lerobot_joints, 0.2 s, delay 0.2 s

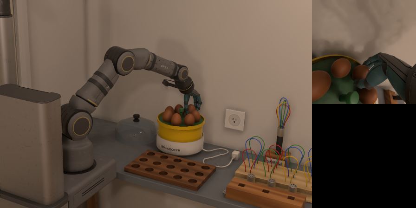R joints 23 39 5 75 -3 29 0, 626 -185 997, 0 0 -100, 95 -31 0, 35, tips 13 15 104, 18 63 105, 4 62 105. Torso joints 576. Base. Camera -1160 -934 1701, 84 43 -33, 47 -88 3
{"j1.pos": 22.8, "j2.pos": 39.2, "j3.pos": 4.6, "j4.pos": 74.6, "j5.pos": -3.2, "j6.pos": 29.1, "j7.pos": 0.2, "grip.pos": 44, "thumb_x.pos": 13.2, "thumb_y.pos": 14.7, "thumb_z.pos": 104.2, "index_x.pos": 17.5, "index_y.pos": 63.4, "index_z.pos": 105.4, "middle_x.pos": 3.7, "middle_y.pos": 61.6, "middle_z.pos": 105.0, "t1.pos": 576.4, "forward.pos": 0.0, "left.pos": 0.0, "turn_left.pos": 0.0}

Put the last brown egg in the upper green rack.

{"j1.pos": 22.4, "j2.pos": 39.8, "j3.pos": 4.2, "j4.pos": 75.1, "j5.pos": -3.4, "j6.pos": 27.9, "j7.pos": 0.7, "grip.pos": 47, "thumb_x.pos": 13.2, "thumb_y.pos": 13.7, "thumb_z.pos": 104.2, "index_x.pos": 17.8, "index_y.pos": 65.5, "index_z.pos": 105.5, "middle_x.pos": 3.7, "middle_y.pos": 62.7, "middle_z.pos": 105.2, "t1.pos": 576.5, "forward.pos": 0.0, "left.pos": 0.0, "turn_left.pos": 0.0}
